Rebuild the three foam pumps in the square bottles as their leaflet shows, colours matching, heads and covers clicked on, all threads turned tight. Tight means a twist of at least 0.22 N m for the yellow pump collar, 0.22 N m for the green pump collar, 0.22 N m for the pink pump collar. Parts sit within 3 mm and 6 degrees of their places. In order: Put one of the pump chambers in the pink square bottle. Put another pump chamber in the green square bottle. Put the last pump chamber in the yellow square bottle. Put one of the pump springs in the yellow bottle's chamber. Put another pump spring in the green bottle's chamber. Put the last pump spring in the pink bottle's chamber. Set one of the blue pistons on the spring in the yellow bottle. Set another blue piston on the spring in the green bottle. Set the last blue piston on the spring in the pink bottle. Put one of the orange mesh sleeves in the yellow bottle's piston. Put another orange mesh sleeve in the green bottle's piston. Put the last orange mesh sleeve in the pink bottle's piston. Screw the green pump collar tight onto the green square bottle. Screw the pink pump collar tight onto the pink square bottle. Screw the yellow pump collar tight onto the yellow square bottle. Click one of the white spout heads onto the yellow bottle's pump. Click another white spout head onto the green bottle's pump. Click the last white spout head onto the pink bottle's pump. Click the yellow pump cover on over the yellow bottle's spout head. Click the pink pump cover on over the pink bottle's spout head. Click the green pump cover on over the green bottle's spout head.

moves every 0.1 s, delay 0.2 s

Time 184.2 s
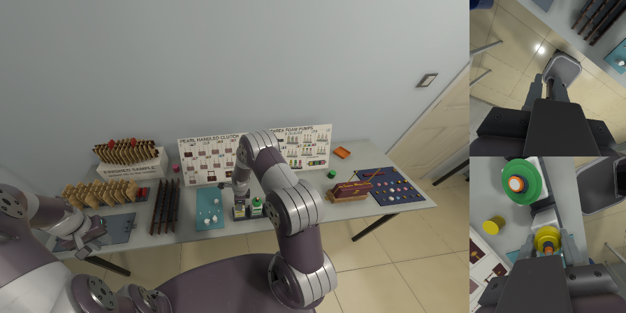C546 R505698355500600500477500403046e515576331 L389655298500600500585500552022e424545267

R501502499500546500500
R501502498500534501500
R501502498500518500500
R500502499500506500500
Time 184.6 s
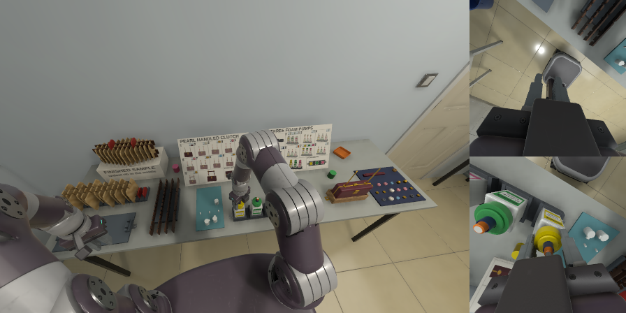C546 R505698355500600500425500434046e514576331 L389655298500600500585500552022e423545267

hold
hold
R501502498500501500510
hold
hold
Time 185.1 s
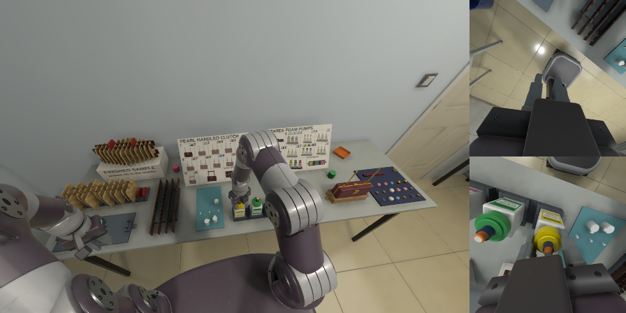C546 R505698355500600500419500442046e514576331 L389655298500600500585500552022e423545267

R500499500
R501498499501496501500
R501498499501475500500
R501499499500454500500
